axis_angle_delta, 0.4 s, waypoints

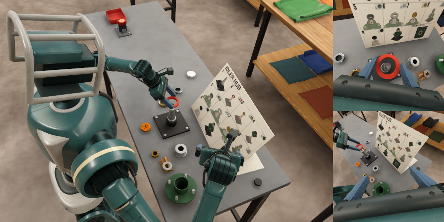R 391 -292 335, 48 53 -70, 74 -67 0, 110. L 451 92 173, 48 -37 -80, -62 -79 0, 62. Base. Camera -2 -623 1108, 33 55 -77, 87 -49 1

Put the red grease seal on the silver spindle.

right position: 0.0 0.0 0.0
left position: -0.1 -0.3 -5.2; rotation: -0.04 0.53 0.85 0.2; gripper: 5.3
base: 0.0 0.0 0.0
